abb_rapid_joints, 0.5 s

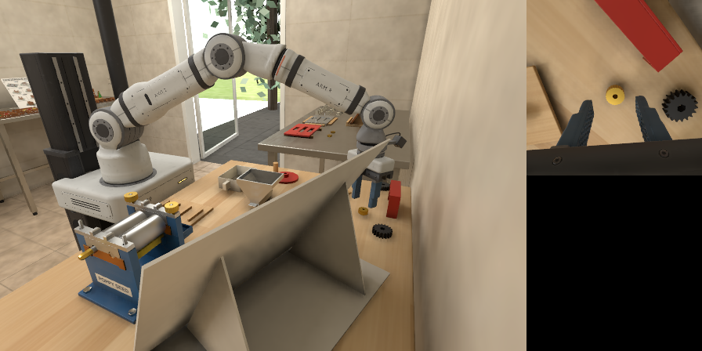R joints -11 58 57 0 65 -39, 756 138 898, 0 0 -100, 77 -63 0, 48. Torso joints 498. Base. Camera 786 -554 1245, -39 83 -39, 91 41 -2
MoveAbsJ [-11.3,58.1,57.4,-0.2,64.6,-39.3], vmax, fine, tool0;
g_MoveTo 47.8;
Set_torso [497.6];
Set_base [0.0,0.0,0.0];

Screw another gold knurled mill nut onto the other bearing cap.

MoveAbsJ [-11.1,61.1,56.4,0.5,62.9,-39.8], vmax, fine, tool0;
